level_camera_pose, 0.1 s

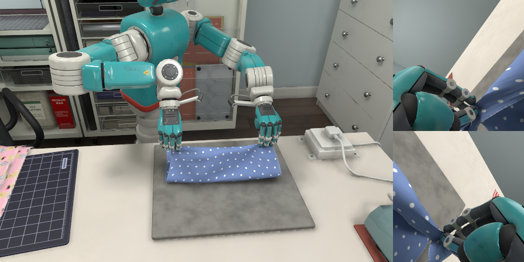R -44 448 554, 0 100 -1, 10 -1 -99, 0, tips 11 24 81, 14 33 82, 2 28 82, -8 29 80, -18 30 72. L 156 447 566, 4 92 -38, -9 39 92, 0, tips 11 -20 81, 16 -28 81, 4 -27 82, -8 -28 80, -17 -30 72. Camera 551, 0 59 81, 100 -1 0
R489612389500600499510499401000t500500500i500500500m500500500r500500500l500500500 L539612392504592462491539592000t500500500i500500500m500500500r500500500l500500500

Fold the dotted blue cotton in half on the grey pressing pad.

R488618397500600499507499400000t500507497i500496499m501498498 L538618399502597475494525597000t500491497i497505497m500501499l499499500
